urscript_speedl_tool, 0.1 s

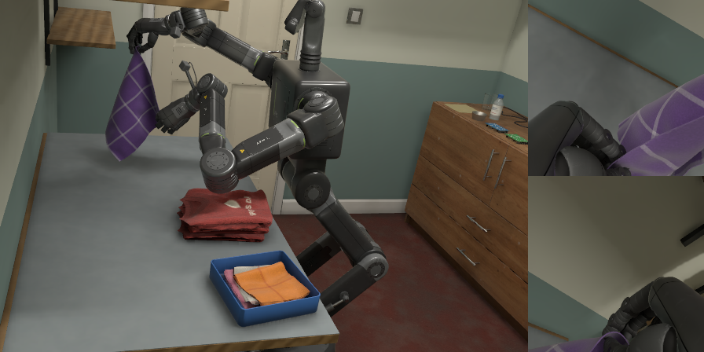R -344 386 1725, -38 89 26, -92 -40 2, 0, tips 16 45 121, 22 57 125, 4 55 124, -13 53 122, -27 54 109. L -250 585 1681, -40 58 70, 63 -38 67, 0, tips 15 -40 125, 22 -51 126, 4 -49 126, -13 -47 122, -28 -49 110. Base. Camera 784, 5 40 92, 99 -13 0

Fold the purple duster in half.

speedl(in_tool([0.000, 0.000, 0.000, 0.00, 0.00, 0.00]), a=5) # right
rq_move(255) # right
set_thumb([0.000, 0.000, 0.000]) # right
set_index([0.000, 0.000, 0.000]) # right
set_middle([0.000, 0.000, 0.000]) # right
set_ring([0.000, 0.000, 0.000]) # right
set_little([0.000, 0.000, 0.000]) # right
speedl(in_tool([0.000, 0.000, 0.000, 0.00, 0.00, 0.00]), a=5) # left
rq_move(255) # left
set_thumb([0.000, 0.000, 0.000]) # left
set_index([0.000, 0.000, 0.000]) # left
set_middle([0.000, 0.000, 0.000]) # left
set_ring([0.000, 0.000, 0.000]) # left
set_little([0.000, 0.000, 0.000]) # left
set_base([0.000, 0.000, 0.00])
